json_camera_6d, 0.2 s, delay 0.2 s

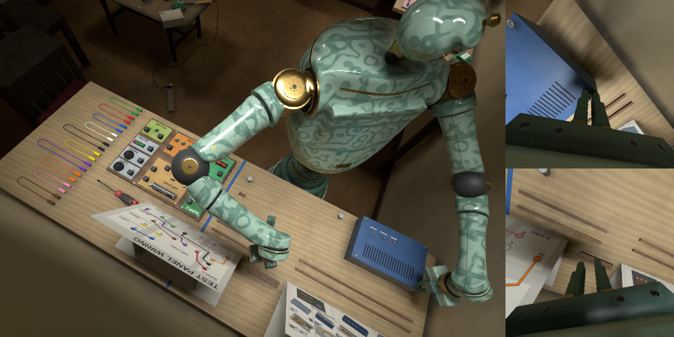R 36 287 872, -10 44 89, 98 -10 16, 18. L 577 405 916, -9 44 89, 11 90 -43, 8. Base. Camera 1034, 10 -44 -89
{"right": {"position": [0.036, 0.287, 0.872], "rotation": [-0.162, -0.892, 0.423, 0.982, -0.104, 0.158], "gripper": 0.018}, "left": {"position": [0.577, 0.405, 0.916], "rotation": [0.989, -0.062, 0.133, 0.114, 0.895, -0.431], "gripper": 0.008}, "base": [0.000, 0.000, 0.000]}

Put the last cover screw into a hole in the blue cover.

{"right": {"position": [0.036, 0.287, 0.872], "rotation": [-0.162, -0.892, 0.423, 0.982, -0.104, 0.158], "gripper": 0.018}, "left": {"position": [0.576, 0.407, 0.920], "rotation": [0.989, -0.062, 0.133, 0.114, 0.895, -0.431], "gripper": 0.000}, "base": [0.000, 0.000, 0.000]}
